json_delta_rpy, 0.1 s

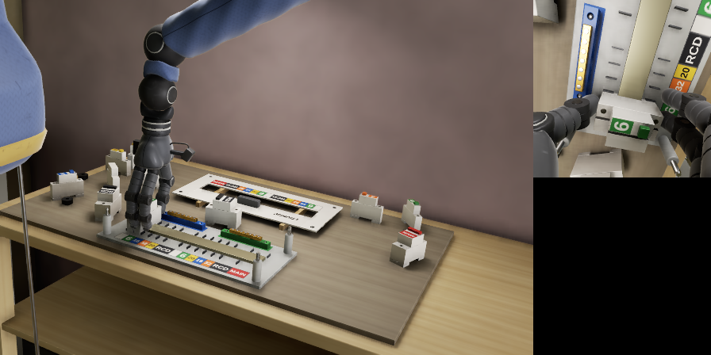R 552 -120 59, -1 1 -100, -100 -9 1, 70, tips 0 -38 178, 15 56 178, -15 55 179. Base. Camera -533 -772 598, 89 32 -33, 37 -93 8

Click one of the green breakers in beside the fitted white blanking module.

{"arm": {"position": {"x": -0.3, "y": -0.4, "z": 1.3}, "grip": 0.48, "thumb": {"thumb_x": 0.0, "thumb_y": -1.4, "thumb_z": 0.1}, "index": {"index_x": 0.0, "index_y": 2.5, "index_z": 0.0}, "middle": {"middle_x": 0.0, "middle_y": 1.9, "middle_z": 0.1}}}
